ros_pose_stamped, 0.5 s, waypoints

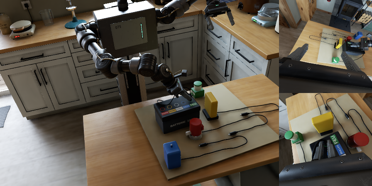R 636 150 154, 14 62 -77, 98 -21 1, 13. L 424 445 390, 77 -2 -64, -2 -100 1, 110. Base. Camera 1554 -281 939, -79 16 -59, 28 95 -12
right_pose: {position: {x: 0.6356, y: 0.1497, z: 0.1536}, orientation: {x: -0.731, y: -0.593, z: -0.265, w: 0.207}}
right_gripper: {position: 0.0127}
left_pose: {position: {x: 0.4239, y: 0.4450, z: 0.3900}, orientation: {x: 0.905, y: -0.006, z: 0.424, w: 0.006}}
left_gripper: {position: 0.1100}
base: {forward: 0.0000, left: 0.0000, turn_left: 0.000}

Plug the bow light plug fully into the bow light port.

right_pose: {position: {x: 0.6348, y: 0.1502, z: 0.1302}, orientation: {x: -0.737, y: -0.596, z: -0.249, w: 0.196}}
right_gripper: {position: 0.0000}
left_pose: {position: {x: 0.4252, y: 0.4455, z: 0.3893}, orientation: {x: 0.906, y: -0.006, z: 0.424, w: 0.006}}
